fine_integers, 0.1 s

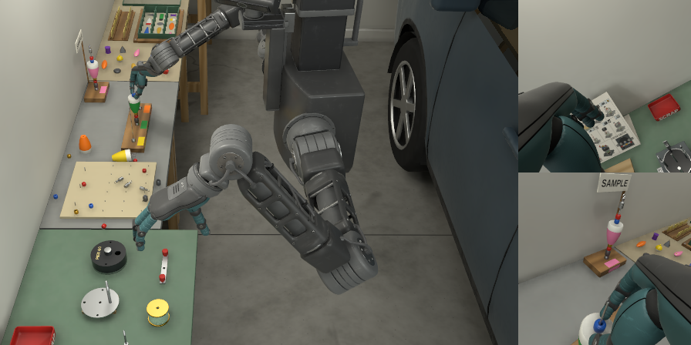R 488 -548 158, 31 14 -94, 39 -92 -1, 9, tips 16 31 124, 15 67 125, 7 44 69, -10 41 61. L 382 529 552, 0 0 -100, -100 0 0, 96, tips 15 12 123, 21 -106 124, 4 -106 125, -13 -107 122. Base. Camera 375 1339 1389, -14 -75 -65, -99 15 4
48763,-54849,15833,-29608,-6055,-5128,865,1575,3145,12388,1507,6666,12516,671,4356,6943,-990,4139,6102,38216,52892,55155,-22203,22220,6,9600,1500,1197,12309,2112,-10564,12424,399,-10618,12530,-1257,-10691,12154,0,0,0

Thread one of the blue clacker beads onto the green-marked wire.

48651,-54853,15807,-29599,-6051,-5124,872,1583,3166,12396,1474,6747,12529,661,4345,6987,-988,4141,6093,38191,52892,55141,-22200,22223,1,9600,1500,1196,12309,2112,-10564,12424,399,-10617,12530,-1257,-10692,12154,2,-4,3
